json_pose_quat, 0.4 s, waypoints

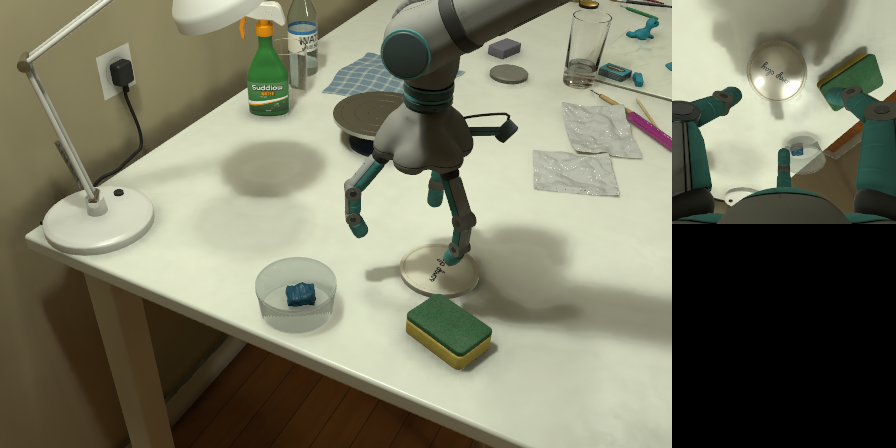R 639 4 98, 1 0 -100, -4 100 0, 128, tips 0 -74 179, 64 36 179, -64 37 179. Camera 364 723 660, 39 -70 -59, -87 -48 0
{"arm": {"position": [0.639, 0.004, 0.098], "rotation": [0.004, -0.019, 1.000, 0.002], "gripper": 0.128, "thumb": [0.000, -0.074, 0.179], "index": [0.064, 0.036, 0.179], "middle": [-0.064, 0.037, 0.179]}}

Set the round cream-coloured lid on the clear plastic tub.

{"arm": {"position": [0.611, -0.029, 0.085], "rotation": [0.000, -0.024, 1.000, 0.000], "index": [0.064, 0.037, 0.179]}}
